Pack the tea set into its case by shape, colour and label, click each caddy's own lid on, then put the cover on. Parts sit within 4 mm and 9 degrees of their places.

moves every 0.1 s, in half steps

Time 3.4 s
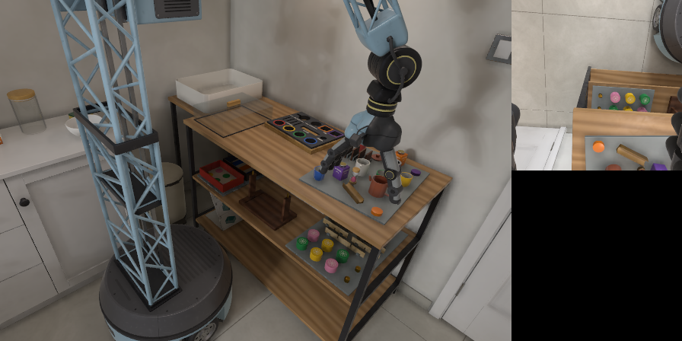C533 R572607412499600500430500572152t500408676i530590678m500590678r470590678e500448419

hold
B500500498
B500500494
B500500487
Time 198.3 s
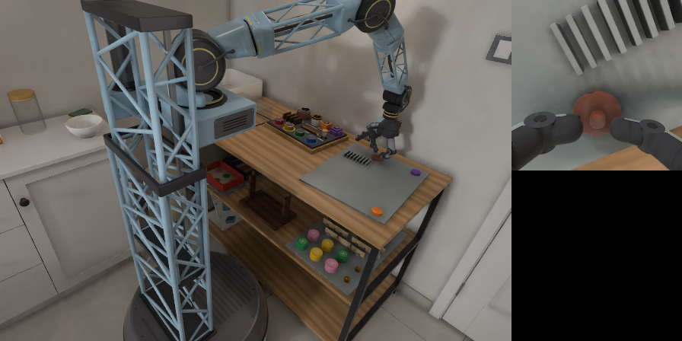C533 R645670552500600500470500596024t500475658i530625656m500522660r470619662e580520500

R500512500
R500512500
R499514502
R500512500
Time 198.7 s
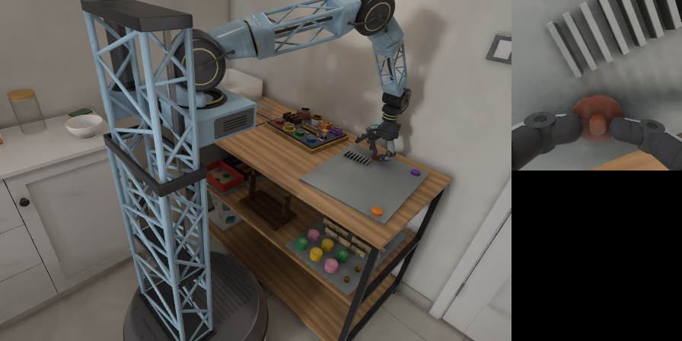C533 R645672552500600500470500596024t500475658i530625656m500522660r470619662e581522500

R498510499
R500506500
R500500500
hold
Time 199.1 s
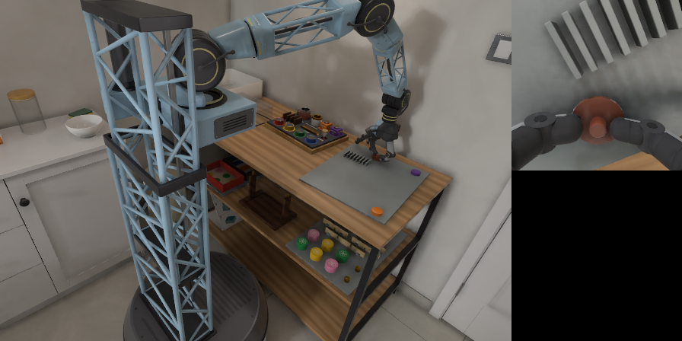C533 R645673552500600500470500596024t500475658i530625656m500522660r470619662e581523500

hold
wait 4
Rt500504500m500496500
Rt500505500m500495500
Rm500495500
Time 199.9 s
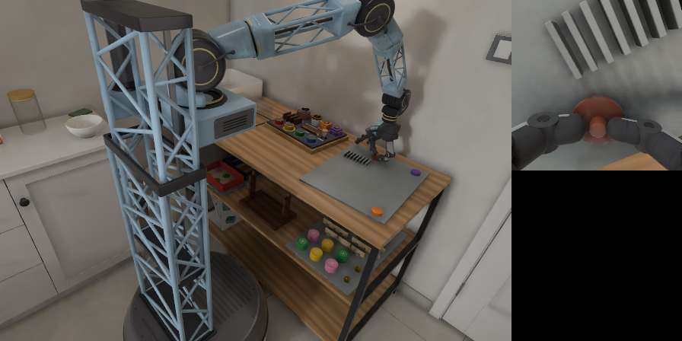C533 R645673552500600500470500596017t500479658i530625656m500519660r470619662e581523500

Rt500504500m500495500
Rm500501500
R498500499t500503500m500501500
Rt500499500i500500501m500498499
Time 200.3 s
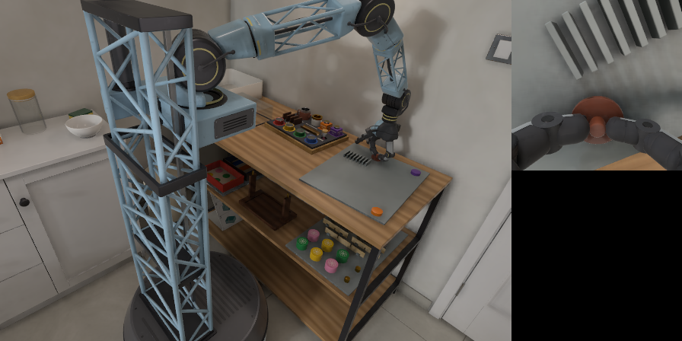C533 R645673552500600500470500596014t500481658i530625656m500518660r470619662e581523500

Rt500500499i500497503m500494498r500504497
Rt500502498i500493506m500491496r500499500
Rt500503498i500490508r500495504
R499482502t500504498i500491507m500493497r500492506
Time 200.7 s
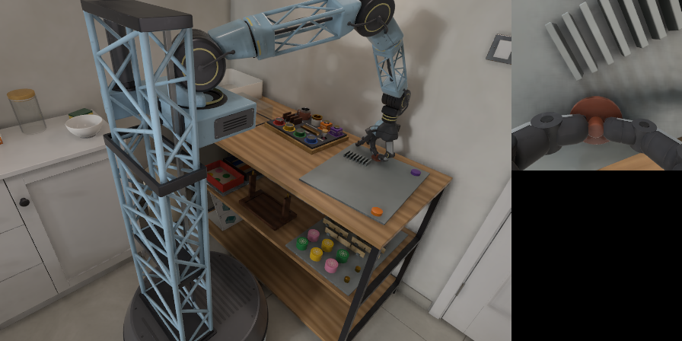C533 R645673552500600500470500596011t500481657i530613666m500515659r470617664e581523500

R498454506i500494504r500492506
R489420519i500498502r500492505
R474400536t500504498r500492505
R454400560i500501499r500492505
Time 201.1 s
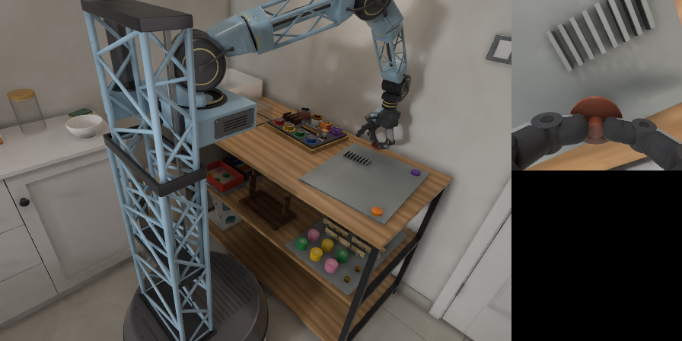C533 R642657557500600500470500596011t500481657i530608670m500515659r470607670e577512501

R437418583r500492505
R426444599i500497501
R421466608i500496502
R419482610i500495503
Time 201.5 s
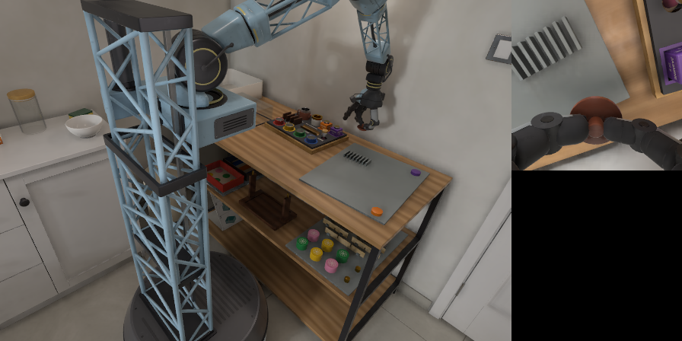C533 R627647576501600500470500596011t500481657i530605672m500515659r470600675e569502510

R416494610i500493503
R416500610
R416500610
R416498610i500496502
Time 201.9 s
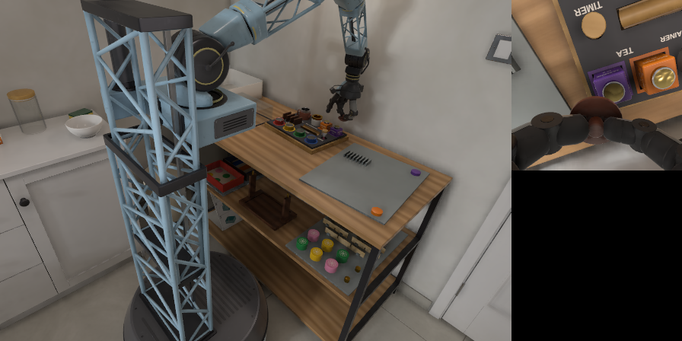C533 R610646598500600500471500596011t500481657i530598675m500515659r470600675e561501525

R416498610
R416500610
R418500609
R418500609
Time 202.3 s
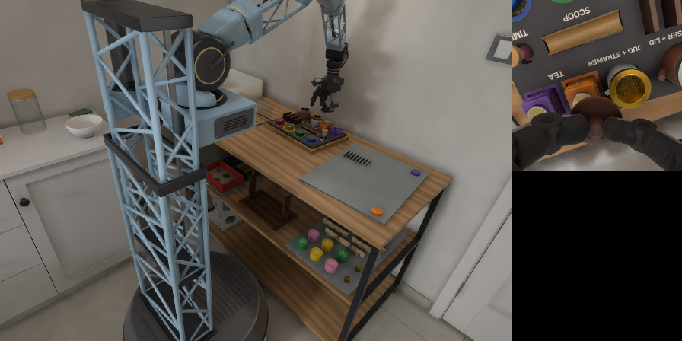C533 R593646619500600500471501596011t500481657i530595676m500515659r470600675e551504539

R418498611502500501500
R420504606
R427512595e463538555
R446524570e475540545
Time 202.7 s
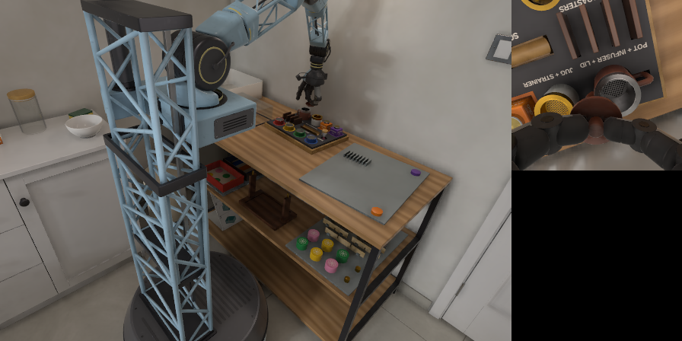C533 R577648640500600500471500596011t500481657i530595676m500515659r470600675e542510552

R468534541e488538529
R489530517
hold
R500502500
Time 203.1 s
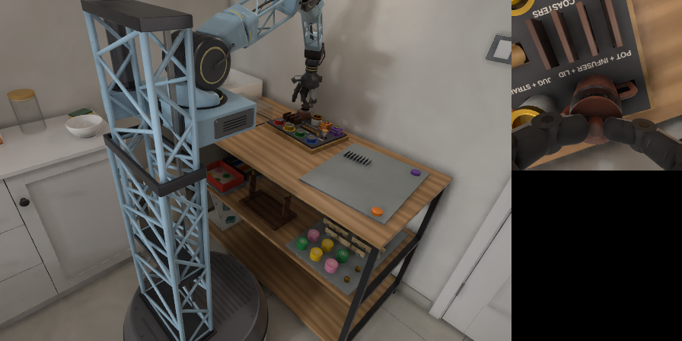C533 R574653643500600500471500596011t500481657i530595676m500515659r470600675e541516556

hold
hold
hold
R500504500499500502500
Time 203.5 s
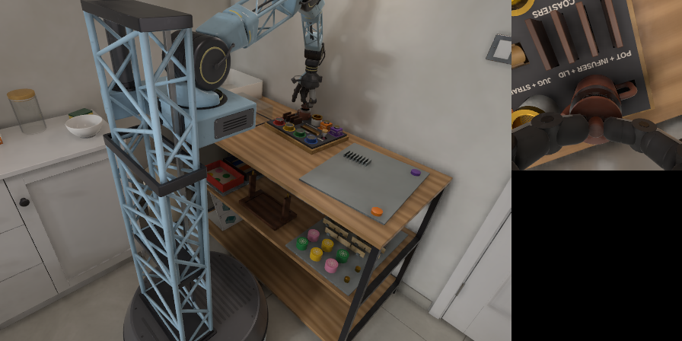C533 R574653643500600500470500596011t500481657i530595676m500515659r470600675e541515556

R500508500497500500500
R500512500497500500500
R500512500
R500512500
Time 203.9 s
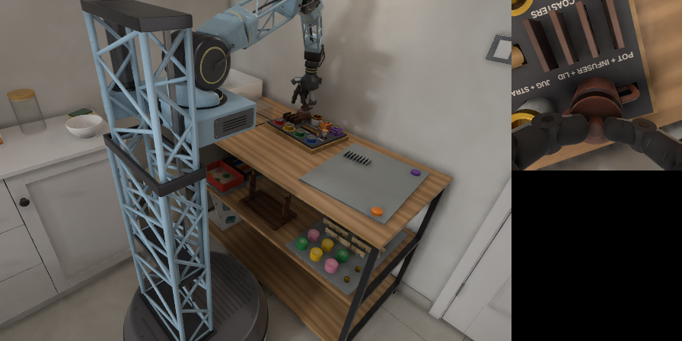C533 R574655643499600499470501596011t500481657i530595676m500515659r470600675e541518557

R500512500
R500508500
hold
hold
Rt500503499m500496498
